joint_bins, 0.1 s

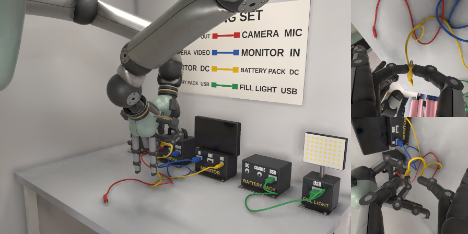R joints 88 -1 -116 104 -38 -52 -35, 496 189 162, 61 45 -65, -55 -36 -76, 29, tips 0 -24 145, 23 101 131, 0 23 147, -23 103 129. L joints 92 35 -114 78 -72 29 -56, 523 222 129, -31 -24 -92, 95 -17 -27, 4, tips 0 14 128, 23 -84 143, 0 -8 130, -23 -89 140. Torso joints 864. Base. Camera 65 -567 395, 53 82 -20, 84 -54 0

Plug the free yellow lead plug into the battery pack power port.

125 125 125 121 136 126 125 52 128 129 128 128 128 128 128 126 128 128 128 128 128 128 128 128 128 128 128 0 128 128 128 128 128 128 128 128 128 128 128 128 128 128 128 128
